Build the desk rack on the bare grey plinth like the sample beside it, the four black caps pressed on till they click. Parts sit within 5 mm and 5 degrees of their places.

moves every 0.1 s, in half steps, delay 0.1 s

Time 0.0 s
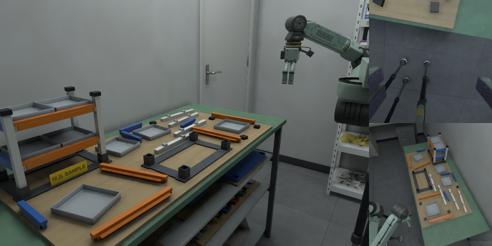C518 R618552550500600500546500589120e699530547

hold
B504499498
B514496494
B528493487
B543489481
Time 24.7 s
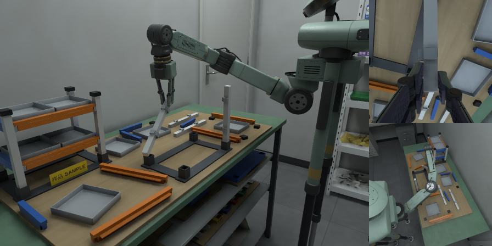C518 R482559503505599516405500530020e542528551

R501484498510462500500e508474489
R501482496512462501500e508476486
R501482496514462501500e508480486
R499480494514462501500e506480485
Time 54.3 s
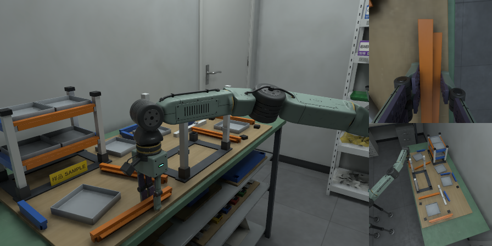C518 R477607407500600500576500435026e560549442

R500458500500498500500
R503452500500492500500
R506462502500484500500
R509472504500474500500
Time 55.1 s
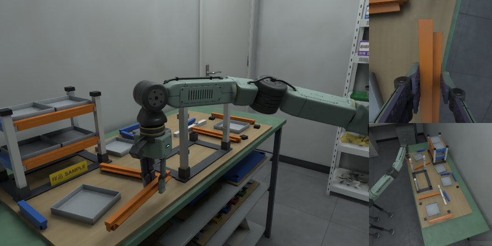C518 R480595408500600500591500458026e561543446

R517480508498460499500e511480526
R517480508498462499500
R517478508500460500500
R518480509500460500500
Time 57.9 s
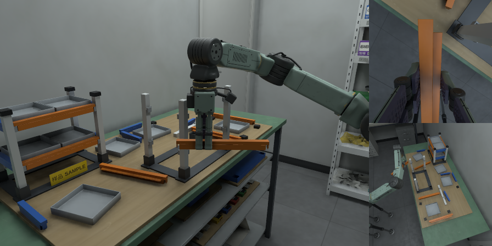C518 R514571426499600500501500600026e579529485

R526494532500462497500e523500530
R524496535500462500500
R520496537500462500500
R516498542500460500500
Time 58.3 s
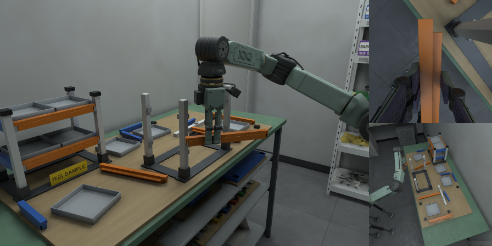C518 R519570433499600500473500596026e584530491

R512502544501460498500
R510504547501460498500
R507506548500462500500
R503510552500462500500e521516528
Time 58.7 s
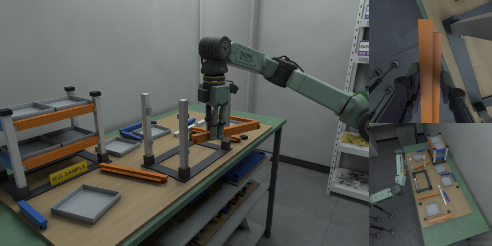C518 R521571443500600500447500585026e588534498

R498516556501462498500e521514526
R491528558501464498500
R484536555501468498500
R479540544500478500500
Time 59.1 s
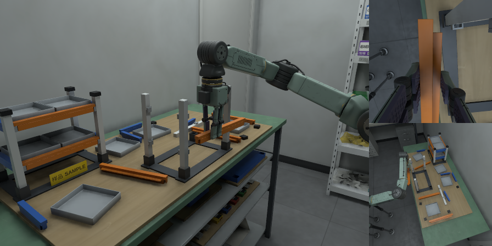C518 R521575454500600500427500568026e591538503

R481536528500490500500
R489520512
R496506505
hold
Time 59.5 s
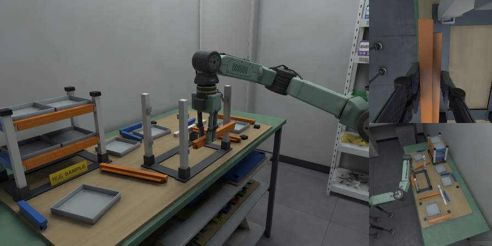C518 R517581459500600500422500562026e591543505

hold
hold
R497498500502500501500
R495498504502502501500
R490498507500504500500
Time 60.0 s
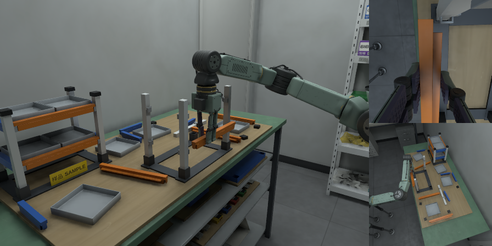C518 R517581460500600501422499563026e592543505

R488500509500504500500
R488500509500504500500
R489500504
R487500500500498500500
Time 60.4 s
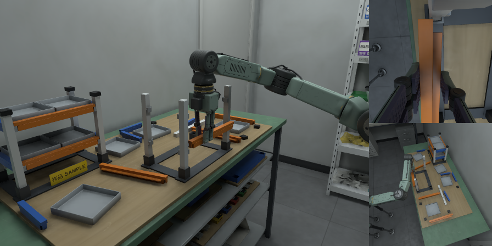C518 R514581461500600500424500565026e590543504

R486500502500494500500
R487500508500494500500
R487500510500492500500
R490502510502492501500
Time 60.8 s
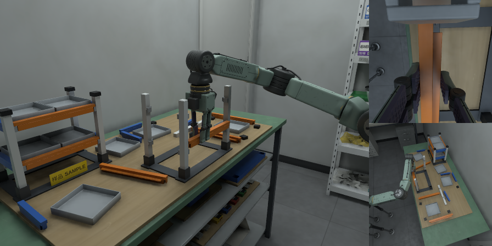C518 R512581462500600500422500562026e589543503

R494506508e500498500
R498508503e503498502
R502512501e505500504
R500516500
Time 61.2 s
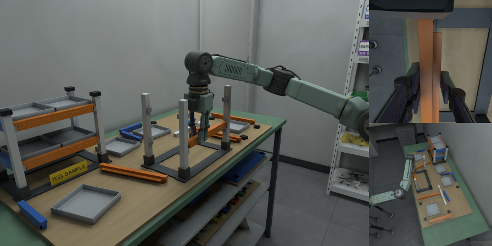C518 R511582463499600501420499560026e589543503

R500518500
R498516499
R500510500
R500504500
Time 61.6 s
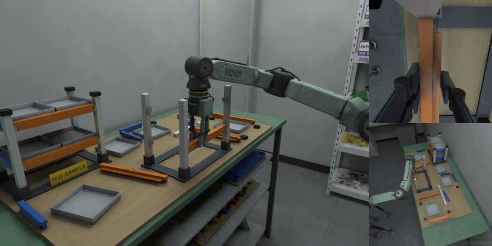C518 R511586463499600501420499560026e589545504

hold
hold
R500500500498500499515
hold
hold
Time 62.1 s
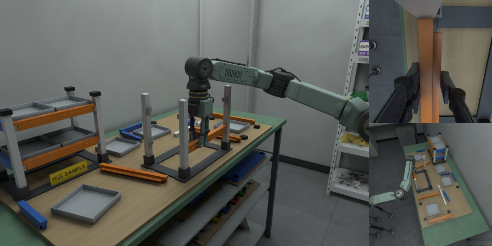C518 R511586463500600500420499560027e589545504

hold
hold
hold
R500490500
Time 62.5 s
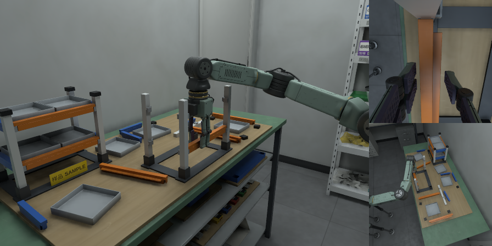C518 R511586463500600500420500560041e589545504

R500470500
R500452500
R499442502502504501500
R499440504503512500505e498462483
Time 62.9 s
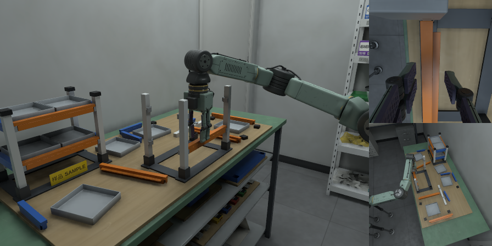C518 R511579463500600500420500560041e589543503

R496444505501524498500e494464481
R494454508501532498500e496468482
R493462510501536498500
R492470511501538498500
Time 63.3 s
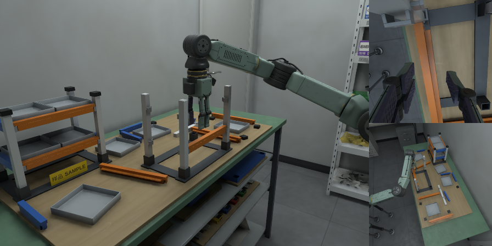C518 R510568465500600501432499573046e588536499

R490476510501538498500
R490480510501538498500
R490484510501538498500
R489488512501538498500
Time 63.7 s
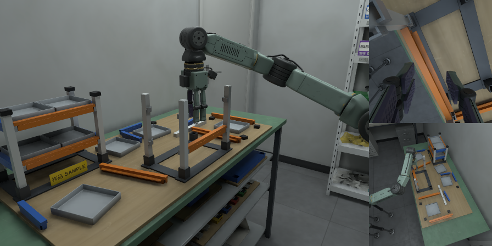C518 R508563467502600501454500589046e587533496

R484492511501536498500e496488485
R484496511500538500500
R484498511502538501500
R483504510502536501500
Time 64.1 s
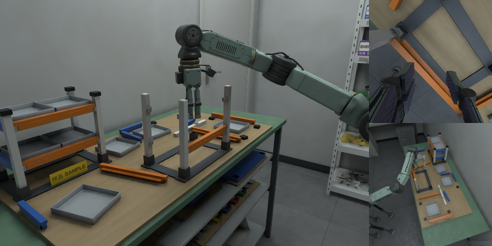C518 R505562469503600501480500598046e585531493

R481506508499534502500
R485508506499528502500
R489508504502522501500
R493506502502514501500
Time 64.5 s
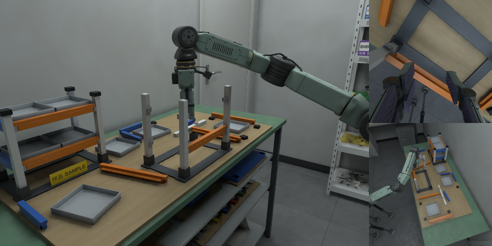C518 R502563471503600500502500600046e583532491

hold
hold
hold
hold
B501502500
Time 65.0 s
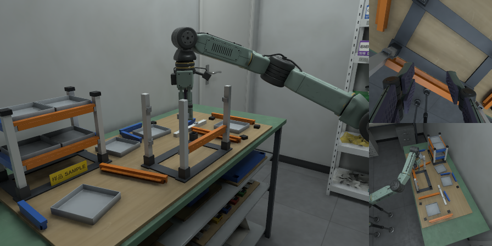C518 R501563471502600500507500600046e583532491

B502505500
B503509500
B504513500
B505517500
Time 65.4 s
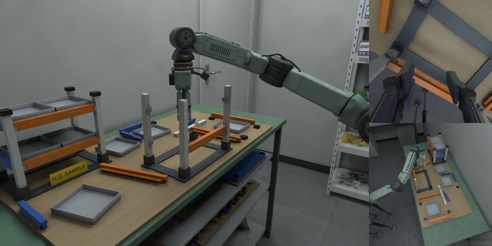C518 R499563470502600500507500600046e581532490

B507521500
B508525500
B509528500
B510531500
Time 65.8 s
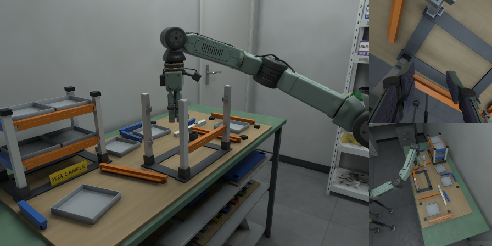C518 R491563464502600500506500600046e574532485

B510534500
B511536500
B512538500
B513541500
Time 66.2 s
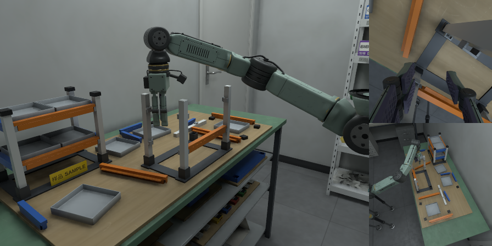C518 R479563455502600500506500600046e563532477

B513543500
B514545500
B515546500
B515547500
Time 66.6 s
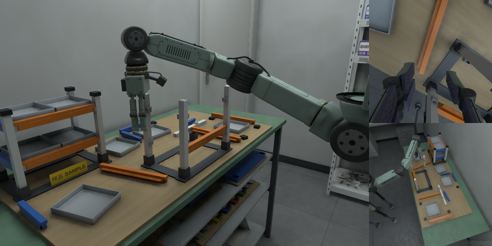C518 R464563444502600500506500600046e548532466

B515547500
B515548500
B514547501
B514546501
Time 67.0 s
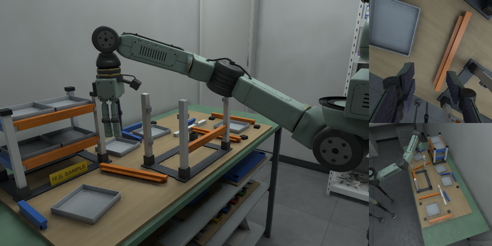C518 R447563432502600500506500600046e531532454

B514545500
B515545500
B514543500
B513541500
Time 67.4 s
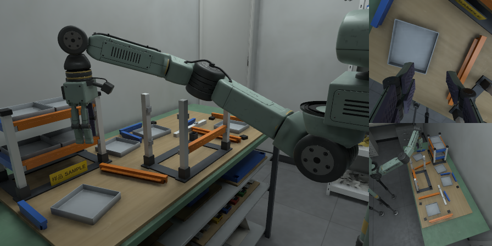C518 R431563421502600500506499600046e515532442

B512539500
B511536500
B510533500
B510531500
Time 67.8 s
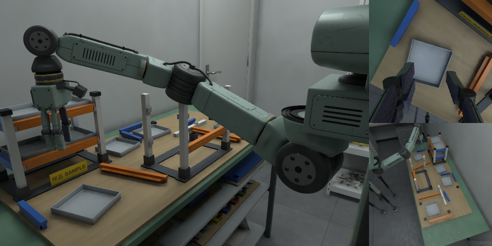C518 R418564411502600500506499600046e501532432

B509528500
B508525500
B506521500
B505518500
